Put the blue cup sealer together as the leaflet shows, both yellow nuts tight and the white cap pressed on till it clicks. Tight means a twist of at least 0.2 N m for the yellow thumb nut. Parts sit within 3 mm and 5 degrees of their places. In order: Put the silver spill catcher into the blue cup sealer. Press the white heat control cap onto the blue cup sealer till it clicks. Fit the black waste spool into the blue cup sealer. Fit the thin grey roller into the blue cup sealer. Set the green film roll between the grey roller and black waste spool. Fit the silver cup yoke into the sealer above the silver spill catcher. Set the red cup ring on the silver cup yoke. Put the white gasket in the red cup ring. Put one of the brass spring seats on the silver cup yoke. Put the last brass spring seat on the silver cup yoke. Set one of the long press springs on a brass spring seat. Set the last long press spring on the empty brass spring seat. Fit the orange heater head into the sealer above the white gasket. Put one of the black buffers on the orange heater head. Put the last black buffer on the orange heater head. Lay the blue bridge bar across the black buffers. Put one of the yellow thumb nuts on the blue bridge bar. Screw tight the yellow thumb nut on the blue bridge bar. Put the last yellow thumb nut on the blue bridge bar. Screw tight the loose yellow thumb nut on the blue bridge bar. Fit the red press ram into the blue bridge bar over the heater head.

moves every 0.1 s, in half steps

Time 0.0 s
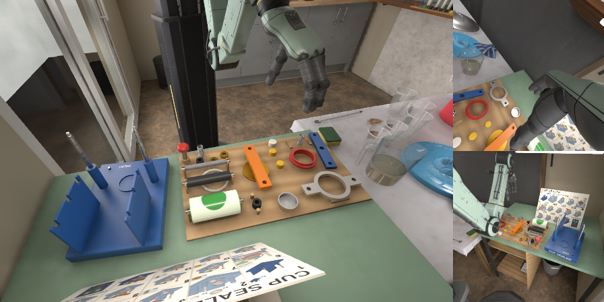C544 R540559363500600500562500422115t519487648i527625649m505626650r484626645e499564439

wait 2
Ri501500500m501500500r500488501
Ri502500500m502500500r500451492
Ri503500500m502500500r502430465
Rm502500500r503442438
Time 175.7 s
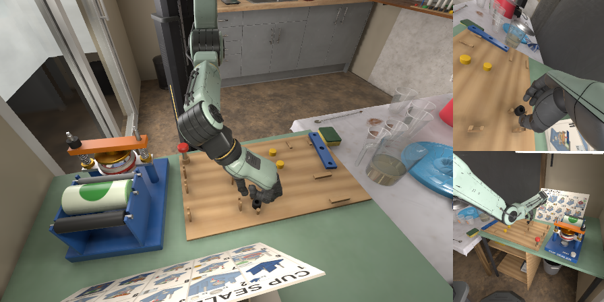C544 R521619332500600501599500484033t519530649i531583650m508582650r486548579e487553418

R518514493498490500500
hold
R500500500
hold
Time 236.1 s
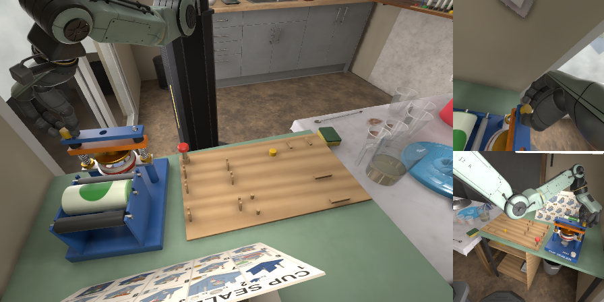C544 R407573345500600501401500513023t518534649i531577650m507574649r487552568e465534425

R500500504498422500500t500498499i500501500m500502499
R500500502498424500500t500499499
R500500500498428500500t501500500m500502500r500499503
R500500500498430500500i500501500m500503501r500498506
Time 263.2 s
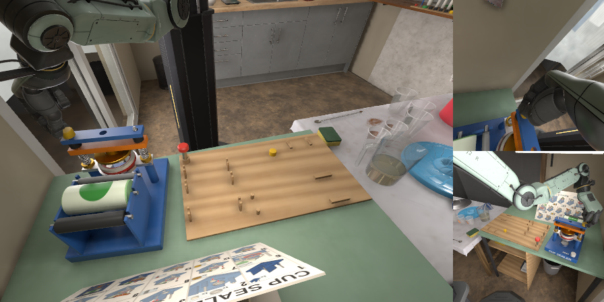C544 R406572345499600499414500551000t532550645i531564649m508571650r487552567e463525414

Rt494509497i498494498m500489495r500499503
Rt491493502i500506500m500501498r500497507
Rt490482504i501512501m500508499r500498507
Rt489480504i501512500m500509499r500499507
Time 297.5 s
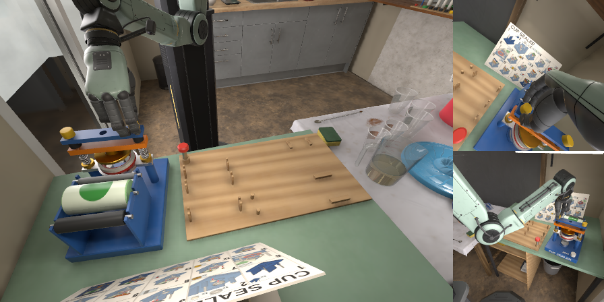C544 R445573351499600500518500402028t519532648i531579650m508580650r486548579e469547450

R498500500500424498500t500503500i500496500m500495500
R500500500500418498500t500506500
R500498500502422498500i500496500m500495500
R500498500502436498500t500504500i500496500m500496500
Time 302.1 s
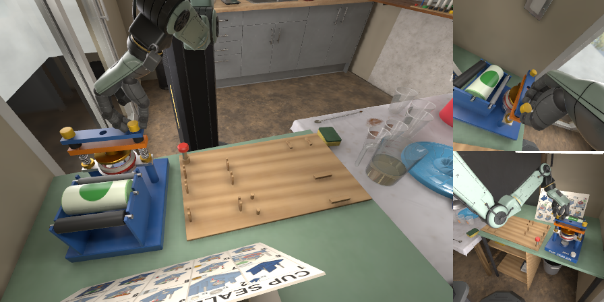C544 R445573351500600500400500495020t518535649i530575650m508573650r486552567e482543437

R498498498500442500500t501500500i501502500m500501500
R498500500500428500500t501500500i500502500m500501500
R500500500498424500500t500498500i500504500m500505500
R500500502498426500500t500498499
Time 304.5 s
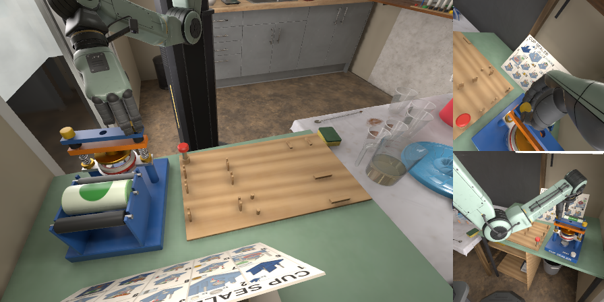C544 R445573351500600501538501408017t519538648i530575650m508573650r486548575e466545446

R502500500498576500500r500500497
R502498500498572502500r500501497
R502498500500570502500
R502498498500570500500t503512497r500501497
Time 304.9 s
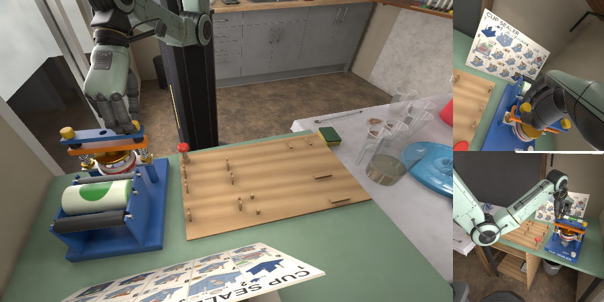C544 R445573351500600501491501400017t519537648i530575649m508572649r486549572e474548454

R502498498498570500500
R502498498498570502500r500501497
R502498498500570502500
R502498496500572502500
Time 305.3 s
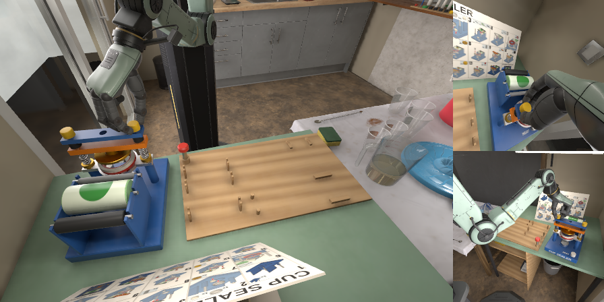C544 R445573351501600500436501423017t519537649i530575649m508572649r486550568e478549455

R502498496500572502500m499495498r500502499
R500498496500572502500
R500498496500576500500
R500498494500580500500
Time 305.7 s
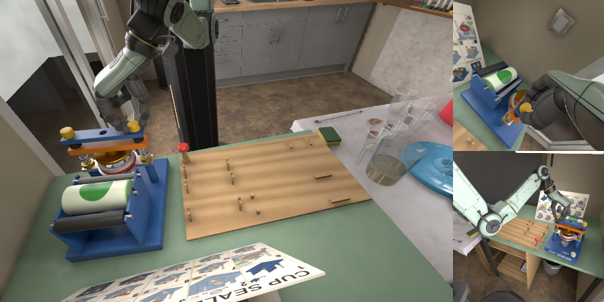C544 R445573351501600500407501463017t519537649i530575649m508571649r486552567e481547447

R500498494500574502500
R498496496502562502500i500495499
R498496496502538502500t502506499i500498500m500498500
R498498496500512500500t501500500i499500500m501500500
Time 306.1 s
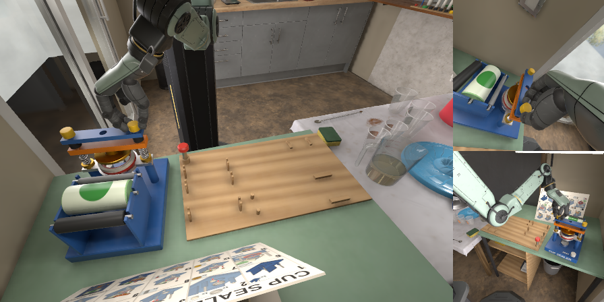C544 R445573351500600500400500506017t518537649i531574650m507572650r486552567e482542435

R498498496500488500500t501500500i500501500m500501500
R498498498500468500500t501500500i500501500
R498498498500448500500t501500500i500501500m500501500
R498500498500432500500t501499500i500502500m500501500
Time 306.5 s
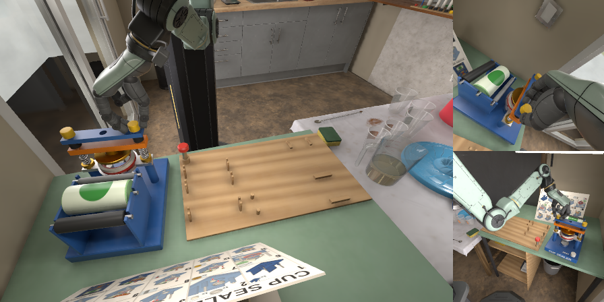C544 R445573351500600501403500476022t519534649i530576650m508574650r486552567e481544441

R500500500498424500500t500498499i500503499m500503499
R500500504498424500500t500498499i500502500m500503499
R500500502498426500500i500501500
R500500500498428500500m500503500r500498504
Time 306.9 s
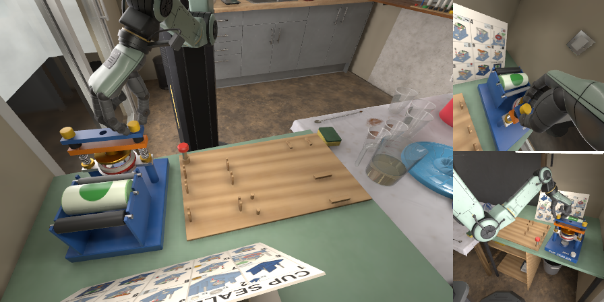C544 R445573351500600501431500427027t519532648i530578649m508577649r486552567e479548452

R500500500498430500500t500501500i500501500r500499506
R500502500500432498500m500502501r500499506
R500500502500432498500r500499506
R500500502498430498500r500499505
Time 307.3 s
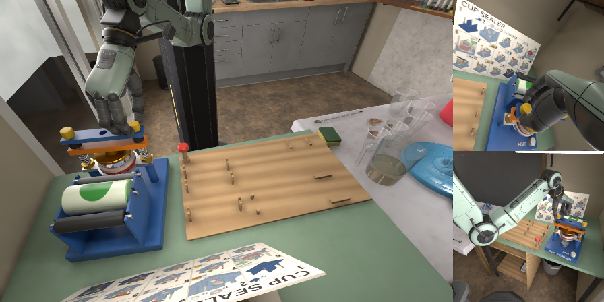C544 R445573351499600501478500402027t519533648i530579649m508579650r486550576e476549455

R498500500498430498500r500498505
R498500498500430498500
R500500500500428498500
R500500500500426498500i501501501m500499500
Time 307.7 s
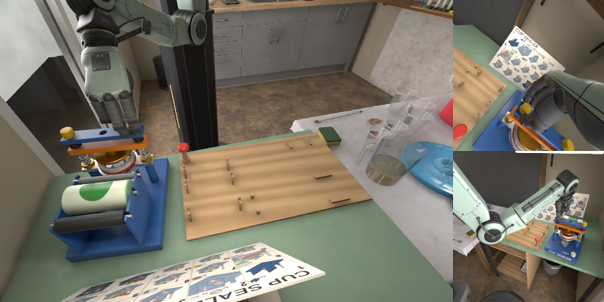C544 R445573351499600500532500405027t519533648i530579649m508579650r486548579e469547450

R500500500502424498500t500503501i501498501m500495500
R500498500502420498500t500504500i500496500
R500498500500422498500t500505500i500494500m500495500
R500498500500434498500t500505500i500495500
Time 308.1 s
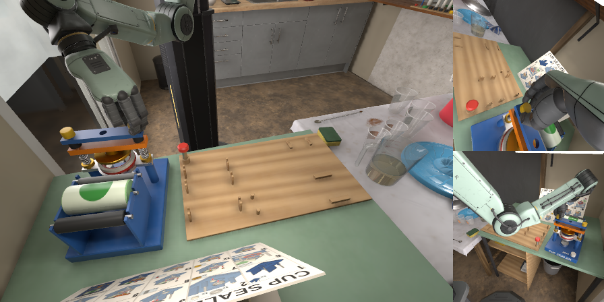C544 R445573351500600499579500439020t519536649i531576650m508574650r486548579e460540438

R500498500502466498500t500504499i500498499m500499499
R502500502502510500500t501508497i499496498m500497498r500501497
R502500502502546500500t501512496i499494497m500496497r500500496
R502498502500570500500m500496498
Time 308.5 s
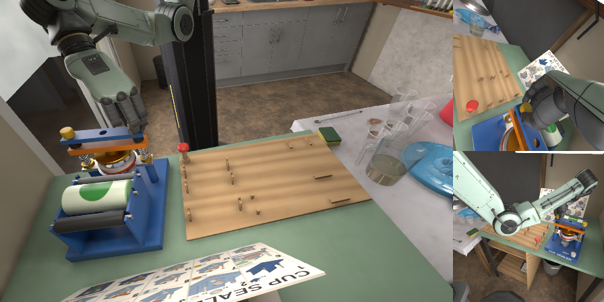C544 R445573351500600500574500433017t519537648i531575650m508573649r486549577e460540438

R502498502500580500500m500496499r500500497
R502498500500580500500r500500497
R502498500498576500500r500500497
R502498500498574502500t503511497r500501497
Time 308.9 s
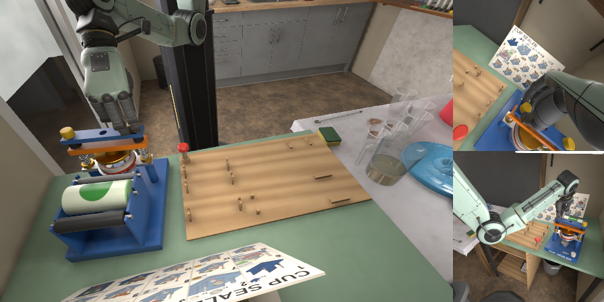C544 R445573351501600500524500403017t518537648i531575649m508572649r487548573e469547450

R502498498500572502500r500501497
R502498498500572502500
R502498498498570502500r500501497
R502498498498570500500
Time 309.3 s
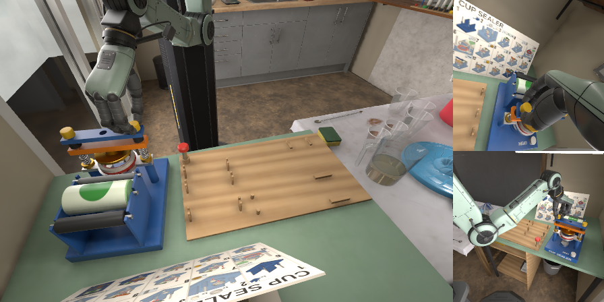C544 R445573351500600500463500407017t518537648i531574649m508572649r486550569e476549456

R500496498500570500500
R500498496500570502500t503512497r500502499
R500498496500570502500
R500496496500572502500
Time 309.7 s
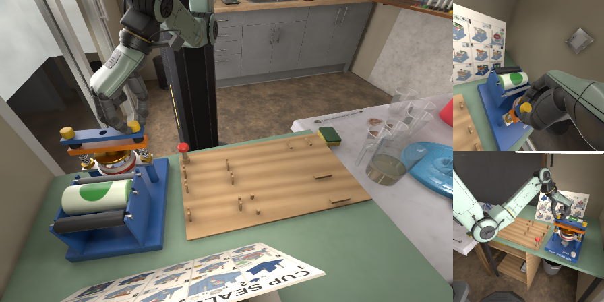C544 R445573351501600500425500434017t519537648i531574649m508572649r486552568e479549453

R500496496500574502500
R500498496500578500500
R498496496502578500500
R498496496502566502500
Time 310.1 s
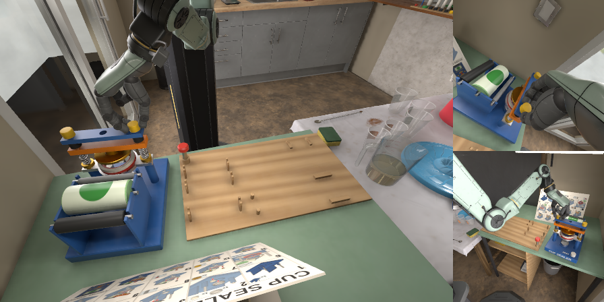C544 R445573351500600500400500491017t518537648i531574649m508572649r486552568e481544441

R498496496500550502500
R498496496500528500500t505513497
hold
hold
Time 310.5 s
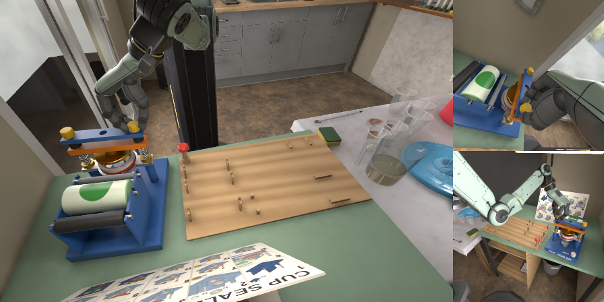C544 R445573351500600500400500509017t519537648i531574649m508572649r486552568e482542435

R500500500
hold
hold
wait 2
R500500500
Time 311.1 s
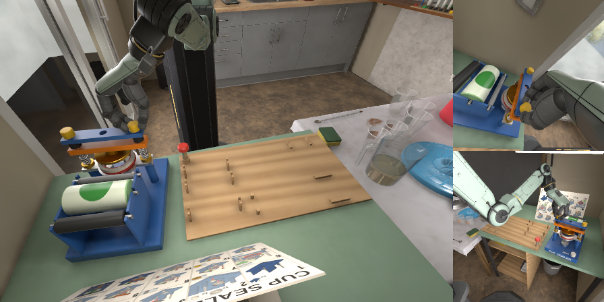C544 R446573351500600500400500509017t520538648i531575649m508572649r486552568e482542435

hold
hold
hold
R496498498500496500500t501507498i499496499m500498499
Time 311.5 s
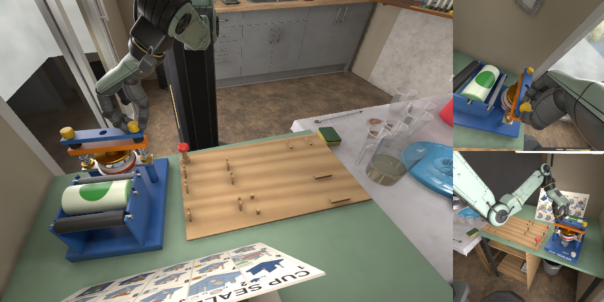C544 R446573352500600500400500509017t520538648i531575649m508572649r486552568e482542435

R494496496500490500500t500501500i500499500m500499500
R496496496500478500500t501500500i500501500m500501500
R496498496500462500500t501500500
R498500498500442500500i500502500m500501500
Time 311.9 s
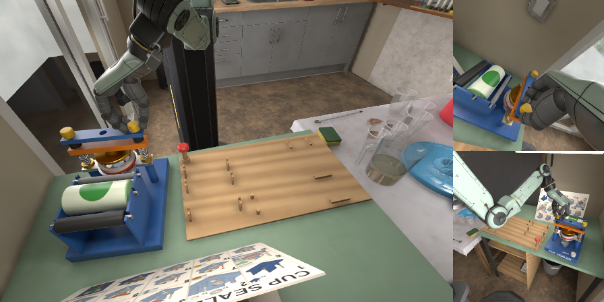C544 R445573351500600500400500491021t520534649i531576649m508573649r486552568e481544439

R500500500500426500500t500501499i500502500m500501500
R500500502498422500500t500499499i500503500m500503500
R498498502498426500500t499499499i500501500m500503499
R498500502498428500500m500502500
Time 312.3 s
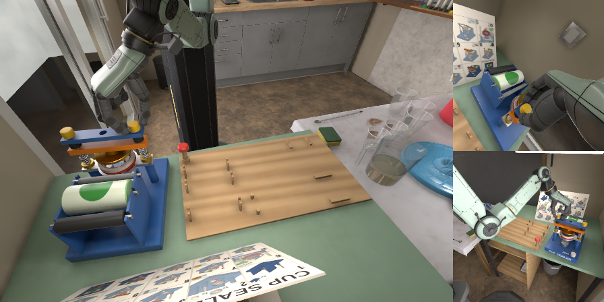C544 R445573351500600501421500439025t521533648i531578649m508576649r486552568e480548451

R500502500498430498500i500499500
R500500500500432498500
R500500500500430500500
R500500502498430498500
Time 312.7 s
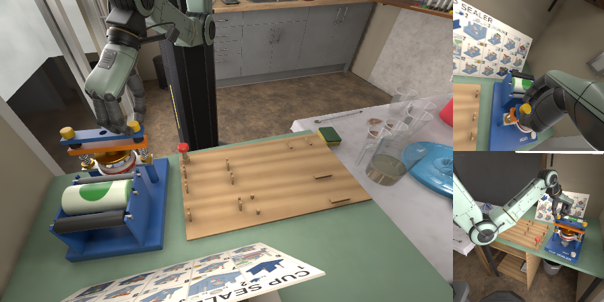C544 R445573351499600501464501407025t520533648i531577649m508577649r486552568e476549455

R500500502498432498500
R500500500500432498500i500501500m500502500r500498504
R500500500500428498500r500499506
R500500500500426498500t500500501i500502501r500499506
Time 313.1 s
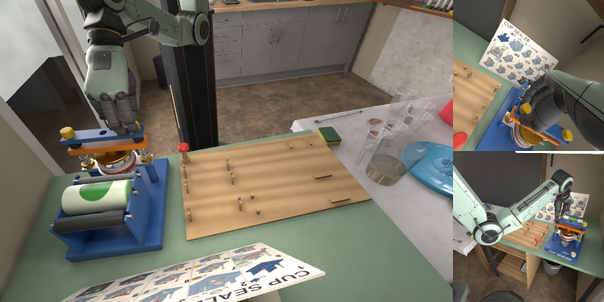C544 R445573351499600500510500400026t520533648i531578649m508578649r486551570e470547451

R500500500500426498500i500500501m500498501r500498509
R500500500500422498500t499504500i500497500m500496500
R500500500502418498500t499505500i499495500m500495500
R500500500502428498500t500505500i499495500m500496500
